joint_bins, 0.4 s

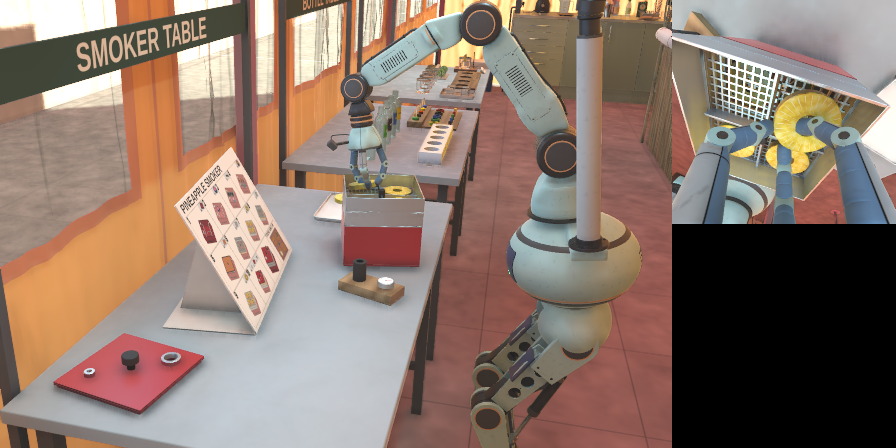R joints -1 23 96 6 65 88, 449 33 196, -19 10 -98, -1 -99 -10, 26, tips 0 -21 146, 19 11 146, -17 10 146. Torso joints 270. Base. Camera 148 1821 785, 20 -91 -37, -97 -22 2

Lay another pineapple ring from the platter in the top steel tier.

128 131 131 128 123 127 21 128 128 128 128 128 128 128 128 128 128 128 128 128
